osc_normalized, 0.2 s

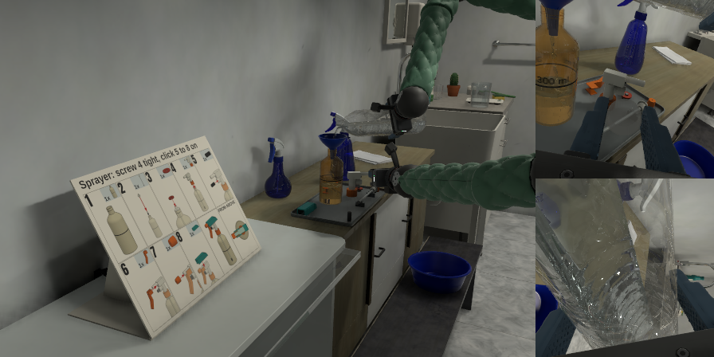R 731 39 244, 50 -75 -43, 33 -30 90, 85. L 705 220 121, 63 -76 -17, -77 -64 0, 32. Base. Camera 279 1684 535, 46 -84 -28, -88 -48 0

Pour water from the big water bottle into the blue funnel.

[0.000, 0.000, 0.000, 0.000, 0.000, 0.000, -0.36, 0.000, 0.000, 0.000, 0.000, 0.000, 0.000, 0.59, 0.000, 0.000, 0.000]
